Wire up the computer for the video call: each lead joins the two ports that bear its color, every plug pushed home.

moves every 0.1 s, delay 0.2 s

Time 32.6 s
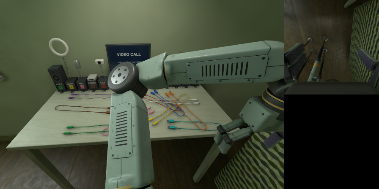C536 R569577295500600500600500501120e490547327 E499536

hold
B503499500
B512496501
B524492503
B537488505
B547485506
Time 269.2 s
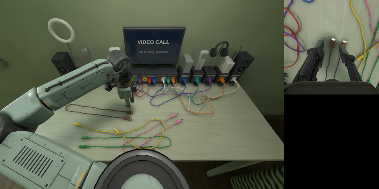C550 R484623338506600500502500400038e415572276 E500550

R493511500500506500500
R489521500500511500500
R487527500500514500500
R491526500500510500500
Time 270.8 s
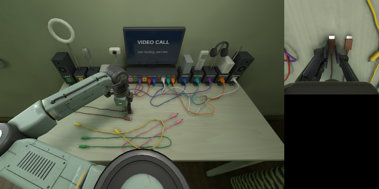C550 R479638338505600499484500401016e413580273 E500550

R490463512500478500500
R483468520500469500500e501481502
R477481526500464500500e501485502
R475491529500461500500e502488504
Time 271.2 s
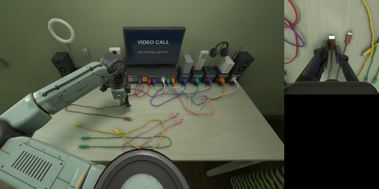C550 R476625341505600500507500400016e413575273 E500550

R475496529501460500500e502491504
R475498528501459500500e502492504
R475498528501459500500
R475499528501461501500
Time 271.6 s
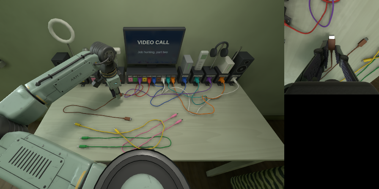C550 R466622353505600503560500420016e414569275 E500550

R474499529500460501500e505494512
R472499531500462500500e507493516
R470500535501463500500e508495518
R471509536501474501500
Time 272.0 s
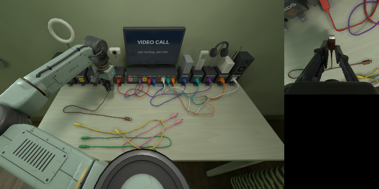C550 R455621366502600505594500467016e416567279 E500550

R475517534501485501500
R485520524
R495518512501499501500
R500510504
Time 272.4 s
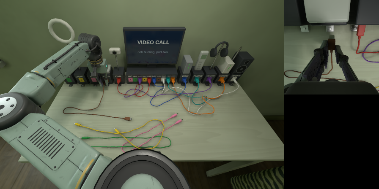C550 R443626380500600505600500500016e420568288 E500550

hold
hold
hold
R500501500500500500490
R500501501500499499500
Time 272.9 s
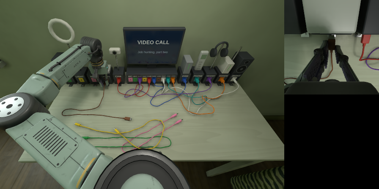C550 R443629382499600506600501500016e421571290 E500550

R500502503
R500501505500499500500
R500501506
R500500506
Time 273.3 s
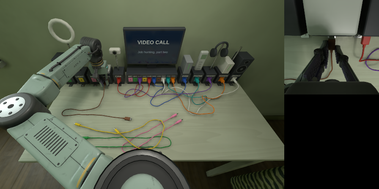C550 R443630383500600506600500501016e421571291 E500550

R500500506501500500500
R500500506
R500500507502500500500e502498504
R500500508e502497503
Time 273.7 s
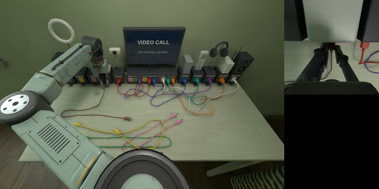C550 R443630385500600506600500502016e422572293 E500550

R500500509
R500500509
R500500511
R500500513
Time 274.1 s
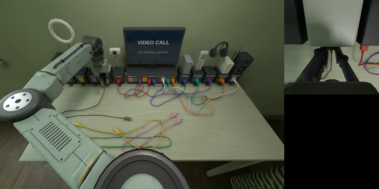C550 R443630387500600506600500502016e423571295 E500550

R500501501500500500500
hold
hold
hold
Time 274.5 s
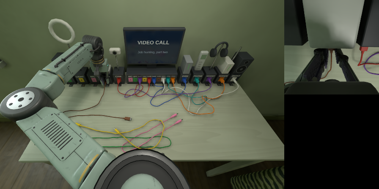C550 R443630386500600504600500502016e424571296 E500550

hold
hold
R500500500500500500500
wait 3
R500501500500500500510
R500500499500500500506
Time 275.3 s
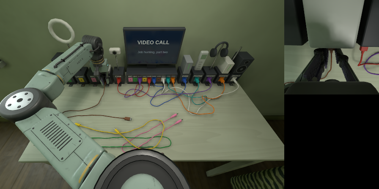C550 R443630386500600505600500502016e424571295 E500550

R500493497
R500485492500502500516
R504480477500507500500
R509480462500514500500e484489468
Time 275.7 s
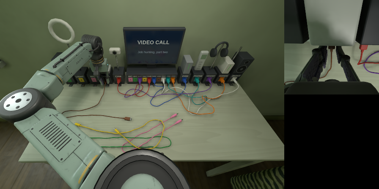C550 R443628386500600505600500502022e423571295 E500550

R519487455500525500500e484492466
R528497454500534500500e486499468
R533502456499539500500e489504474
R533503459499540500500e492506480
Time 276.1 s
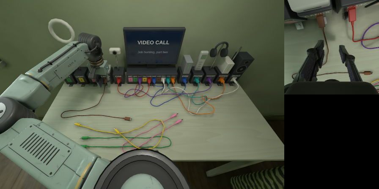C550 R449622370501600505597501475038e418567284 E500550

R533503460499541500500e494507484
R532503460499542500500e495506485
R532502460499541500500e496505487
R533502460498539500500e496507490
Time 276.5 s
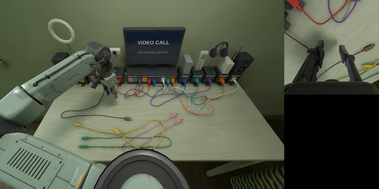C550 R462623352502600504567502426038e414569274 E500550

R534503458499536500500e497507491
R532503460499530499500e498506493
R525502469499520499500e499503496
R517501481499510500500
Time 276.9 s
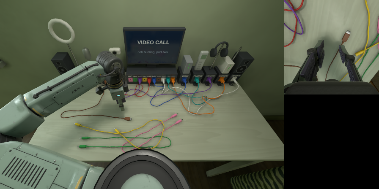C550 R476624335503600502519502402038e412571269 E500550

R508501491499504500500
hold
hold
hold
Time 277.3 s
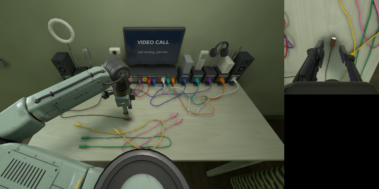C550 R482624328504600501505501400038e412572268 E500550

R498506499499503500490
R495512499499507500500
R491520499500512499500
R489526499500515499500
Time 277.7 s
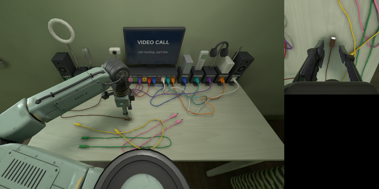C550 R481626328504600500502500400035e412572268 E500550

R492526500500512500500
R496522500
R499514500
R500508500500500500485e499501498
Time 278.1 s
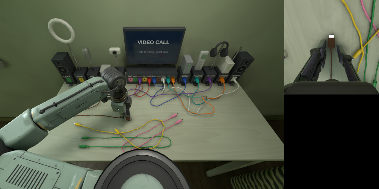C550 R478636328505600499485499401028e411579265 E500550

hold
R500502500
hold
hold
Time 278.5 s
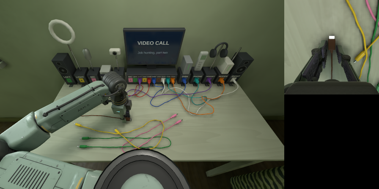C550 R478640328505600499484500401020e411582264 E500550

R500501499500499500494
R500500499
R500494499
R501485500500499500500
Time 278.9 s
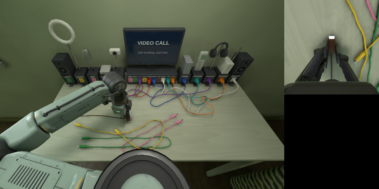C550 R478640328505600499485500401016e411582264 E500550

R505471505500493500500
R510463511500484500500
R520468521500476500500e509475532
R529480530499470500500e514477544
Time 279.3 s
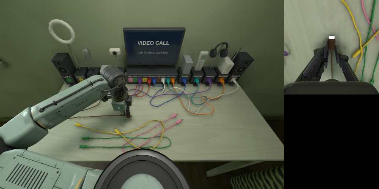C550 R479631329504600500492500400016e411579265 E500550

R533490534499466500500e518481547
R532496533500464500500
R531499532501463500500
R530499531501463500500
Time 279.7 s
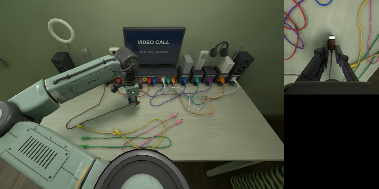C550 R491622341504600500537499407016e417568282 E500550

R531499531501463499500e524489535
R531499531501464500500e526489534
R531499533501464500500e529491534
R533499535501464500500e533492534
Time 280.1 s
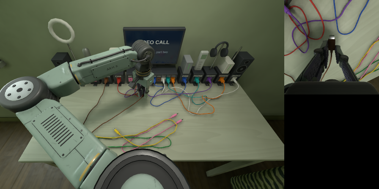C550 R504622355503600502579499439016e427564299 E500550

R535499537501466500500e537493534
R536501537501470500500e540495533
R532509536501479500500
R525517532501489500500
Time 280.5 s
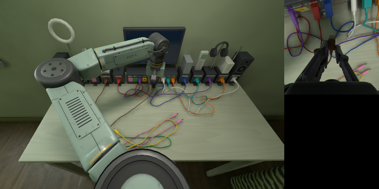C550 R518622370500600503599500485016e442560314 E500550

R514520522
R505518511
R500511504501500499500
hold
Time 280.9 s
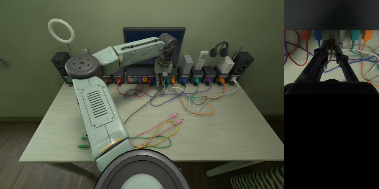C550 R528628381500600504600500500016e455564324 E500550

R499500500500500500500
R499500500
R499500500500500500490
R498501502
R496500503500500501500
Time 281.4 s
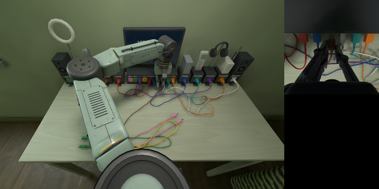C550 R528630382500600504600500501016e455565325 E500550

R496500504
R498500505
R500501506
R500501506
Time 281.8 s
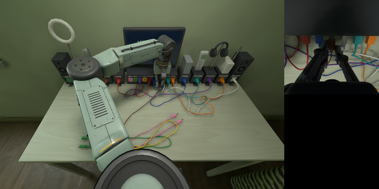C550 R526630383500600504600500501016e455566325 E500550

R500500506
R500500506501500500500
R500500507e503496501
R499500508502500500500
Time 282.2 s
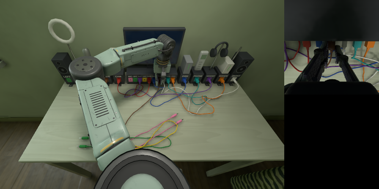C550 R526630385499600504600501500016e456566326 E500550

R499500510
R499500511503500500500
R500500511
R499500512
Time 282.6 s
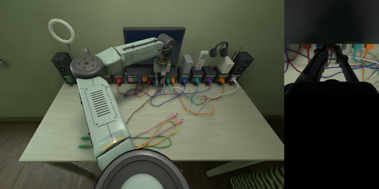C550 R526630387499600504600501500016e458565326 E500550

R499500513
R500501501502500500500
R500501500
hold
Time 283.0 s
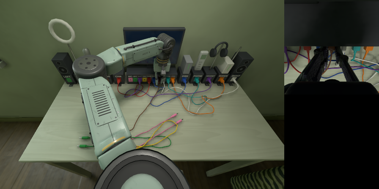C550 R526630388499600503600501500016e459566327 E500550

hold
hold
hold
R499500501502500499510
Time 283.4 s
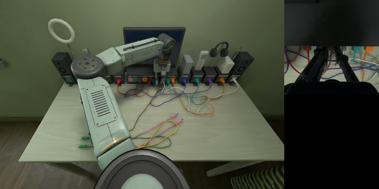C550 R526630387499600504600501500016e458566326 E500550

R499499501502500499505
R500493498
R499485493500500500518
R496480479500497500500
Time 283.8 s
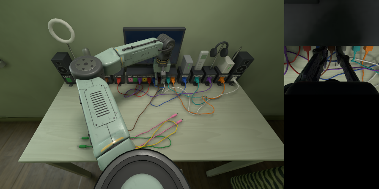C550 R526630387500600506600500500020e457566326 E500550

R490480466500494500500e478483483
R475487459500489500500e466483473
R461495458500484500500
R453500459500480500500
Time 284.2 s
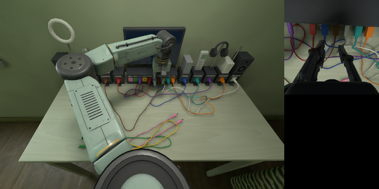C550 R523622377500600507600500506038e451561322 E500550

R451502460500478500500
R452502462500477500500e461495453
R450502461500475500500e465492449
R452502462500475500500e470493448
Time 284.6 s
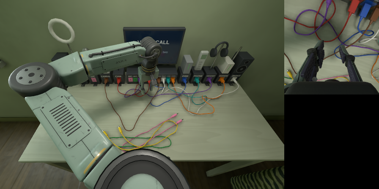C550 R504622360498600508594499535038e433558305 E500550

R452502462500474500500e473495445
R452502463500473500500e477495443
R452502463500473500500e482496442
R452502462499474501500e485497440
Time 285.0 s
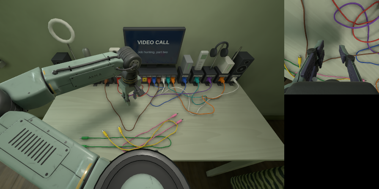C550 R483623344495600508574498567038e420555282 E500550

R451502461499474501500e490497438
R453502462500475501500e495498438
R451502462500475501500e499500436
R451502461500477500500e504501435
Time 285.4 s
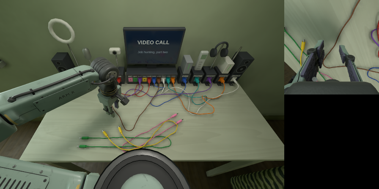C550 R463623328492600506544498590038e413554257 E500550

R452501463499480500500
R455501465499483501500
R460502468499487501500
R470502476500492501500
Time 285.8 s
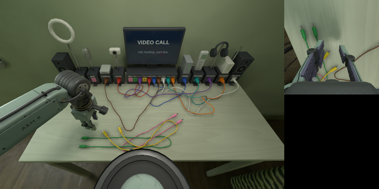C550 R442624312491600503513498599038e414555229 E500550

R481501485500496501500
R491500494
R497500499
hold
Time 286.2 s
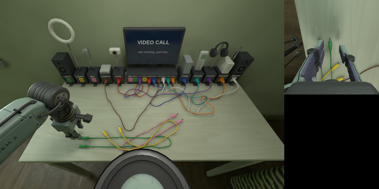C550 R431625302490599502502498600038e419557213 E500550

hold
R504504500499499500485e499497504
R509511499498499500500e498497509
R515519499498498500500
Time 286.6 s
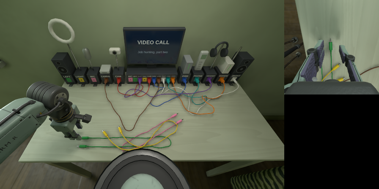C550 R431625302489599502502498600038e419557213 E500550

R517525499499498500500
R513525499
R506521499500499500500
R501513500
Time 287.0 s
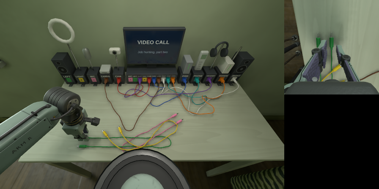C550 R437633302489599499499501600023e417558217 E500550

R500508500500500500486
R500504500
hold
hold
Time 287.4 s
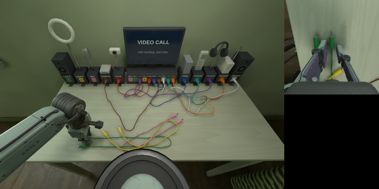C550 R438638302489599499499501600022e416561218 E500550

hold
R500500501500500500496
hold
hold
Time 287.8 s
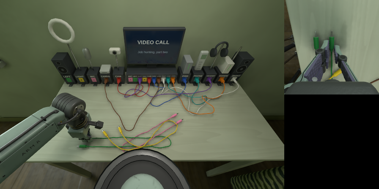C550 R438639302489599499499501600011e416561218 E500550

R500499500
R500492499
R498482501500501500500
R491468507500507500500e504483499
R480459514500514500500
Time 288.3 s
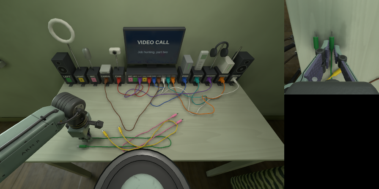C550 R438637302489599499499501600011e416561218 E500550

R466466524500522500500
R455481533500527501500
R452491538500530501500e491508523
R453495540501532501500e491509526
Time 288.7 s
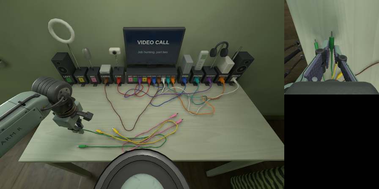C550 R429623308490599501518501598011e417556219 E500550

R455498542501535501500e491510530
R459500545502535502500e491513535
R465501549502535502500e492513541
R470501552502534502500e495510544
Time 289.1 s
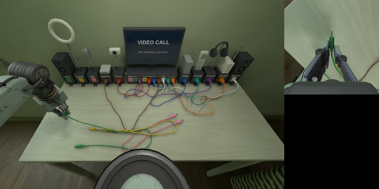C550 R410620324491599506561500579011e413560230 E500550

R472502556501534501500e497512553
R473503558501533501500e501511556
R474504559502530501500e506508559
R474506559502526501500
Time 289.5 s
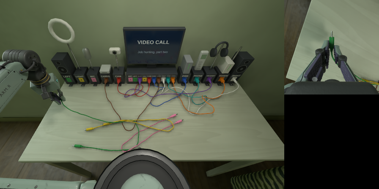C550 R396620346496599511592500540011e410565250 E500550

R477513556501518502500
R483521547501510502500
R490523531
R496520514
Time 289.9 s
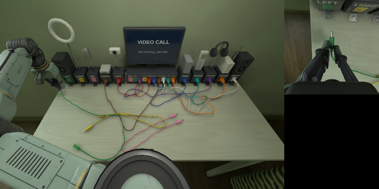C550 R386622370501599513600499505011e415569277 E500550

R499512505
hold
hold
hold
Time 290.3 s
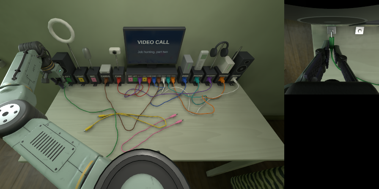C550 R383630378500599514600500501011e419574287 E500550

hold
R500501500500500500490
R500500502
R500500503501499500500
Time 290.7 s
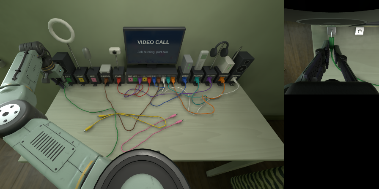C550 R383630379500599514600500501011e419574287 E500550

R500500504
R500500503
R500500504
R500500505
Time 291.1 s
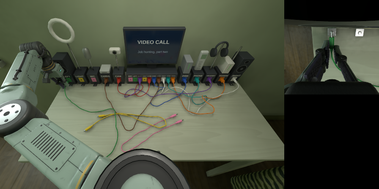C550 R383630380500599515600500502011e419574288 E500550

R500500506501500500500
R500500506502500500500
R500500506503500501500
R500499506503500501500e499496499
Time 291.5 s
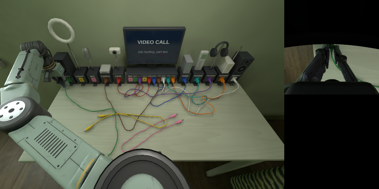C550 R383630382500599515600500502011e420574290 E500550

R500499507503500500500e500498501
R500499508503500500500e501499502
R501499510503500500500e502501503
R501500510e503503505
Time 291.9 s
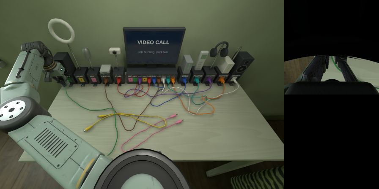C550 R383631383499598518600500502011e420575290 E500550

R501500512e505500508
R501500511
hold
R500501501500500500500
